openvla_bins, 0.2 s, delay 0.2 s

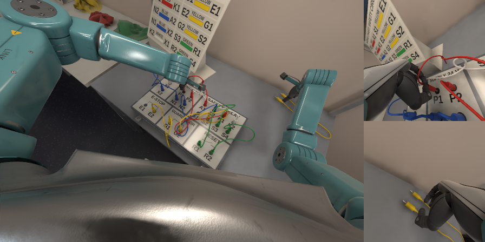R 528 -112 607, 0 44 90, 85 -47 23, 10, tips 17 29 106, 17 65 108, 7 43 74. L 7 -167 565, -8 36 93, -19 91 -37, 0, tips 18 -36 106, 21 -53 109, 6 -45 63. Base. Camera 1354, 0 -44 -90

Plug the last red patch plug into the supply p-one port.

128 128 128 128 128 128 26 128 128 128 128 128 128 128 128 128 128 128 129 128 128 128 0 128 128 128 128 128 128 128 128 128 128 128 128
